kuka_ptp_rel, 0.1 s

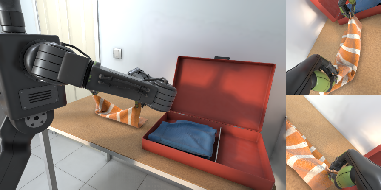R joints 66 41 -76 104 48 -65 44, 521 -112 128, -3 -1 -100, 93 38 -3, 0, tips 16 41 123, 21 56 126, 5 54 124, -13 50 122, -27 52 109. L joints 71 65 -84 112 75 -49 12, 457 217 137, -8 -1 -100, -78 62 5, 0, tips 17 -48 121, 22 -59 125, 4 -53 123, -13 -52 122, -28 -54 109. Torso joints 466. Base. Camera -167 -682 501, 75 58 -33, 62 -78 4

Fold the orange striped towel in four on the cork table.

R: PTP_REL {A1 -0.54, A2 1.26, A3 0.04, A4 2.15, A5 -0.11, A6 -0.07, A7 0.22}
L: PTP_REL {A1 -0.63, A2 2.35, A3 0.02, A4 2.47, A5 -1.89, A6 -0.47, A7 3.72}
